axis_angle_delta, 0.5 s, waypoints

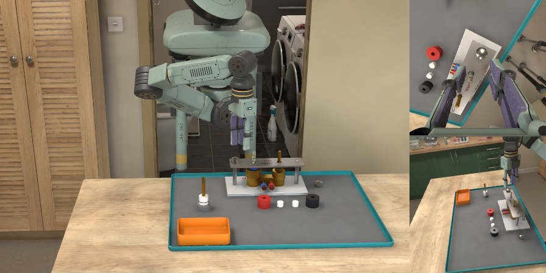R 624 55 164, 0 1 -100, -90 -43 -1, 40. Base. Camera 2307 -104 879, -92 2 -38, 3 100 0

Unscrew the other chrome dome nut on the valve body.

position: 0.0 -2.0 -2.0; rotation: -0.05 0.04 -1.00 11.7
base: 0.0 0.0 0.0
